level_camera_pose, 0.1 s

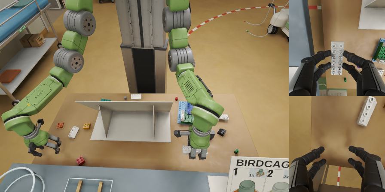R -511 748 377, 0 100 0, 99 0 13, 62, tips 19 -39 146, 18 39 147, -18 39 147, -18 -38 147. L 158 671 318, 0 100 0, 8 0 100, 25, tips 18 21 146, 18 -20 146, -18 -21 146, -18 21 146. Base. Camera 802, -5 73 68, 100 7 0
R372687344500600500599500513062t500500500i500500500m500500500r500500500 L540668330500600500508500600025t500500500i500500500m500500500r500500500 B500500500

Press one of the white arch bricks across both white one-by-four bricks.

R372687344500600501599500513062 L540668329500600500508500600010t500477490i500534483m500533484r500468485 B492499504
